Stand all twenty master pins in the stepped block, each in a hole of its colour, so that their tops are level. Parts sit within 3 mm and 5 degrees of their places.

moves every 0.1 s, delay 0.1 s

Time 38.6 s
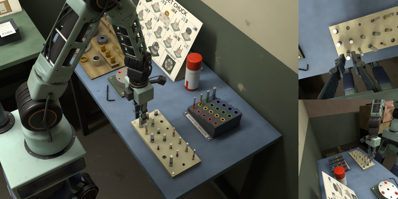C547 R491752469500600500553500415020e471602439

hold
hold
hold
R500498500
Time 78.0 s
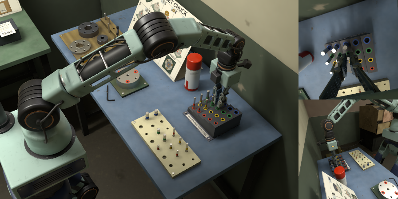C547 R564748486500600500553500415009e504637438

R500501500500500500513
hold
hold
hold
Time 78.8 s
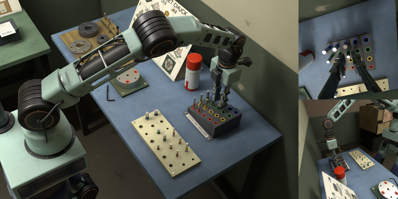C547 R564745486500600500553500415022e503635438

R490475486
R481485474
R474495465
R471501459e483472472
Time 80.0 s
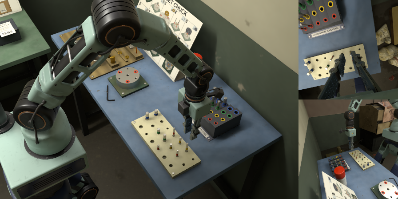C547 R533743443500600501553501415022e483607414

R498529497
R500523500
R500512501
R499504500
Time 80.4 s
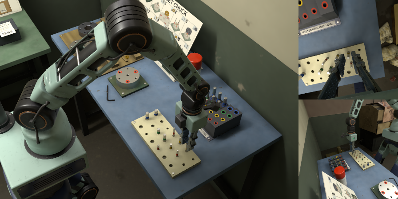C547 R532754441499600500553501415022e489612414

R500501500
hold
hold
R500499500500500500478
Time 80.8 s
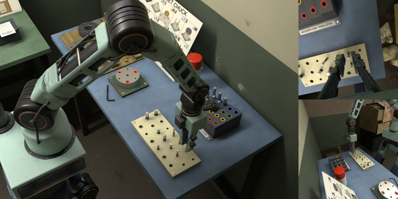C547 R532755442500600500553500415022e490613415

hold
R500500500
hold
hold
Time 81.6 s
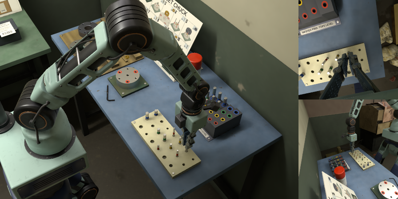C547 R532753442500600500553500415006e489613415

R505469507500500500500
R512471518
R520480533
R527489543
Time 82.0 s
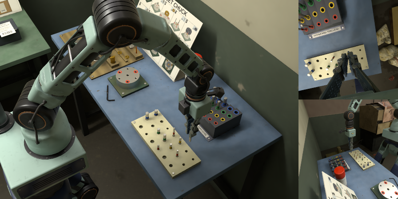C547 R535741447500600500553500415006e484608415

R530494547
R530496547
R530497546e520524522
R527500542e519525520
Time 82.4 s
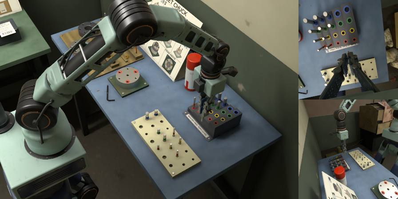C547 R548738468499600500553500415006e491615425

R523506535
R516511525
R508514513
R502511503
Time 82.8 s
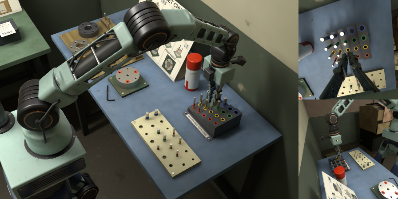C547 R557741481499600500553500415006e499626433

hold
hold
hold
R500500500
R500501500
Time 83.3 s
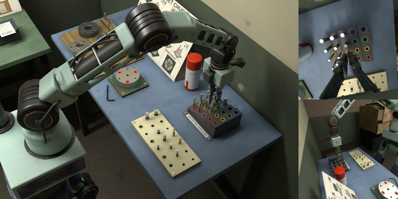C547 R557743482500600500553500415006e500628434

R500503500
R500505500
R500506500
R500505500
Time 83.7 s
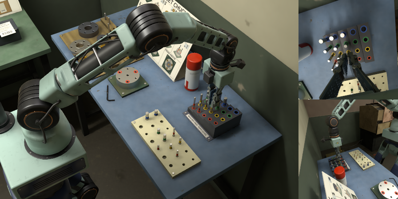C547 R557745482500600500553500415006e500628434

R500505500
R500505500
R500506500
R500506500
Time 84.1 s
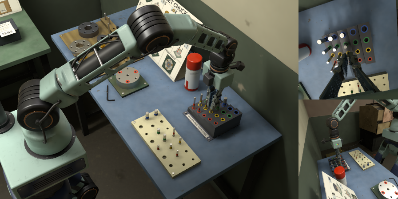C547 R557747482500600500553500415006e501629435

hold
hold
R500501500500500500515
hold
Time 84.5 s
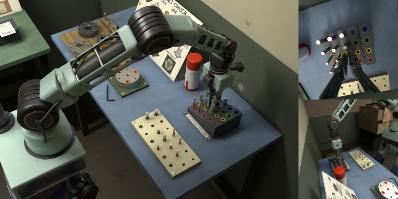C547 R557748482500600500553500415006e501630435

hold
hold
R500498500
R500491500
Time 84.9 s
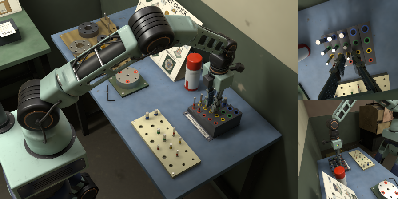C547 R557749482500600500553500415022e501630435

R500483500
R497476498
R493473495
R481481488
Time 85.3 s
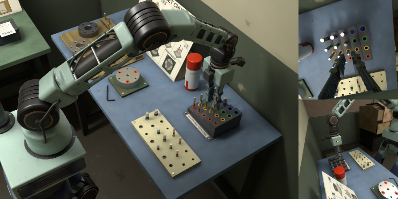C547 R557740481500600500553500415022e499626434

R469491481
R460498475
R456502472
R455505472e478477484
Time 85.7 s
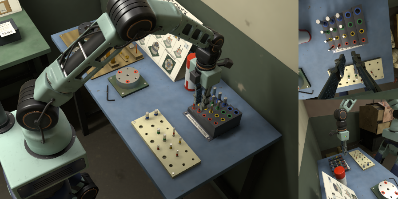C547 R542737472501600500553500415022e490615428

R456507472
R462512476
R469519481
R482527489
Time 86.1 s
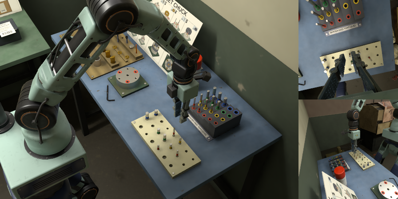C547 R524741460501600501553500415022e481606423

R493532496
R499528500
R500519500
R500508500
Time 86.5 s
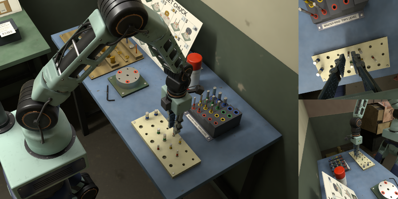C547 R521754459500600500553500415022e486610425

hold
hold
R500500500500500500478
hold
hold
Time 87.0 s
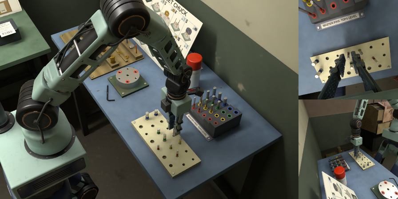C547 R521755458500600500553500415019e487611426

hold
hold
hold
R500499500
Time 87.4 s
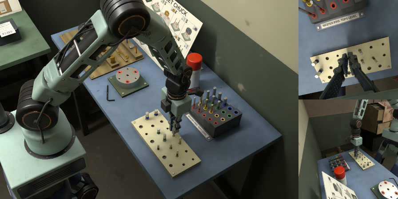C547 R521755458500600500553500415005e487611426

R500491500
R501481500
R504472502
R510468506
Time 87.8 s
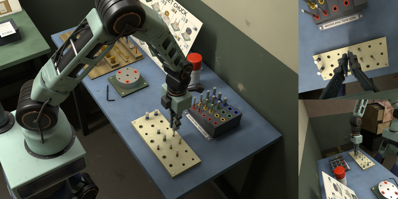C547 R522749459500600500553500415005e484609425

R523474514
R537483523e514512503
R544492528e523521508
R545496529e525524512
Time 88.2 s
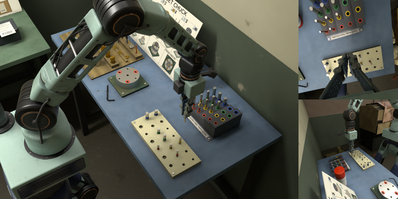C547 R533739466499600500553500415005e484608424

R541501526
R534507521
R520512512
R508513505
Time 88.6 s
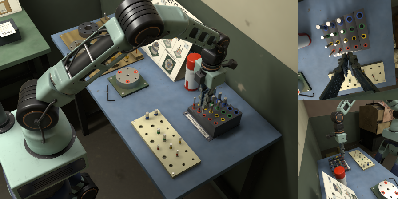C547 R550741477499600500553500415005e494620430

R502509501
hold
hold
hold
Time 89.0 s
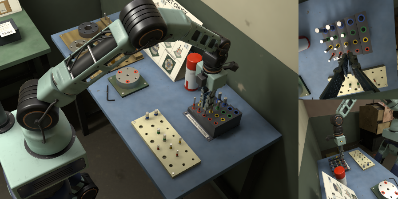C547 R551744477500600500553500415005e497622431

hold
R500502500
R500504500
R500505500
R500505500
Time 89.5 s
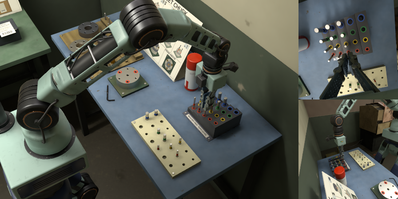C547 R551744477500600500553500415005e497623431

R500505500
R500505500
R500505500
R500506500
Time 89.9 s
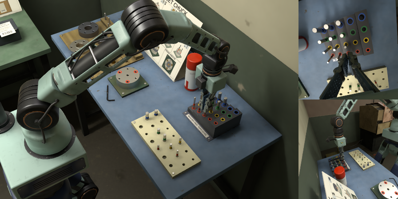C547 R551747477500600500553500415005e498624432

R500505500
hold
hold
R500500500500500500516
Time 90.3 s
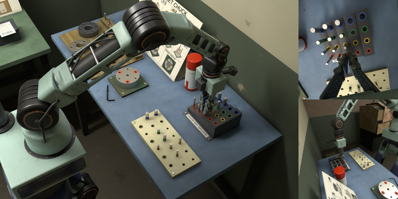C547 R551749477500600500553500415005e498625432

hold
hold
hold
hold
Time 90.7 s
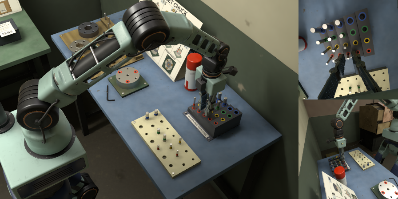C547 R551749477500600500553500415022e498625432

R500493500
R500484500
R497476500
R493473501
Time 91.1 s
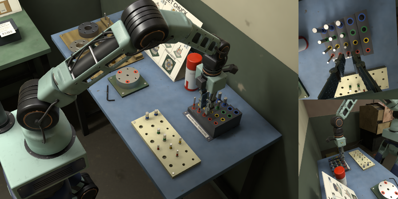C547 R551745477500600500553500415022e497623432

R480479501
R466491501
R456501502
R450505502
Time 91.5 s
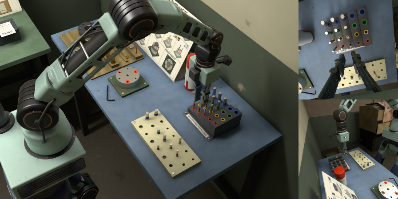C547 R542737477500600500553500415022e490615430

R448507502
R449508502e482486502
R449509502
R449509501
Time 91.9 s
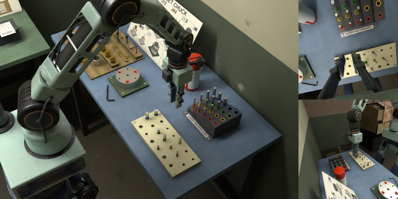C547 R520740478501600500553500415022e480607432

R453512501
R460517501
R475524501
R488529501
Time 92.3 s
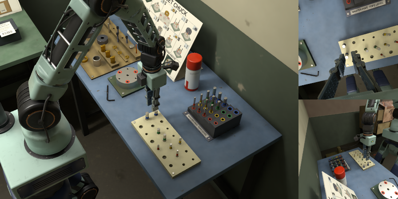C547 R500746478501600500553500415022e474603437

R497526500
R499519500500500501500
R500510500
hold
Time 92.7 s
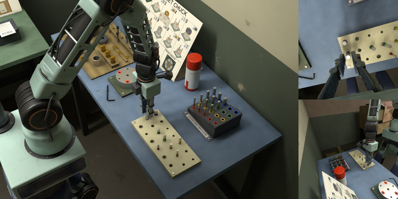C547 R497756479500600500553500415022e478608443

hold
R500499500500500500478
hold
hold
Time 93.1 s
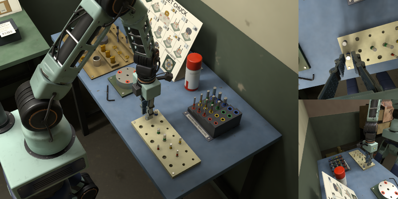C547 R497757479500600500553500415021e479609444

hold
hold
hold
hold
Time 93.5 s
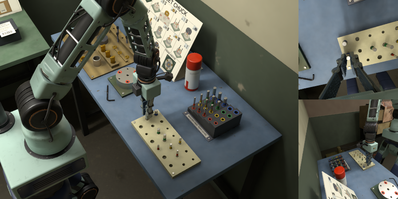C547 R497757479500600500553500415012e479609444

R500492500
R501482500
R505471500
R512464500
